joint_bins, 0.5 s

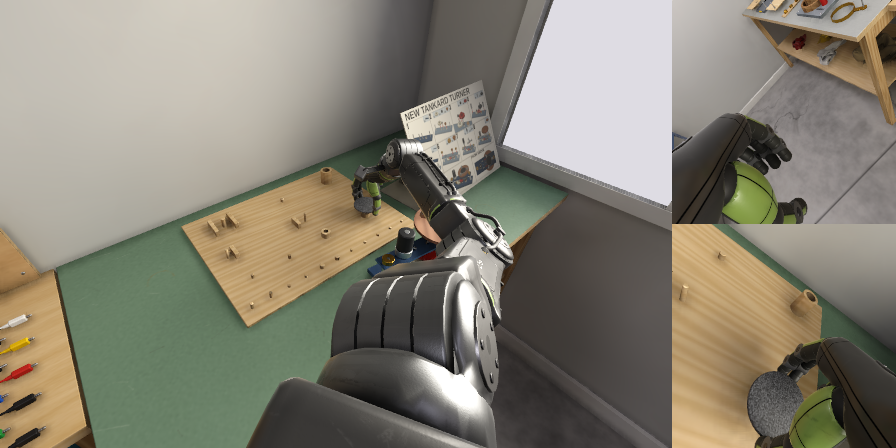R joints -29 57 59 62 63 -60 -17, 220 -798 52, -1 -1 -100, 77 -64 0, 65, tips 16 6 124, 24 87 126, 6 87 125, -10 41 57, -22 41 53. L joints -47 59 93 131 68 -109 41, 221 531 285, 1 1 -100, -71 -71 -1, 41, tips 15 -19 124, 21 -75 125, 4 -75 125, -13 -75 121, -28 -76 109. Torso joints 463. Base. Head -70 40. Camera 48 -81 592, 26 -72 -64, -94 -34 0

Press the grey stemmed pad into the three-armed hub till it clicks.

82 102 208 192 126 75 141 135 128 128 128 128 128 128 128 128 128 127 129 126 128 129 127 128 128 128 128 128 128 128 107 128 128 128 128 128 128 128 128 128 128 128 128 128 128 128 128 128 128 128 128 128
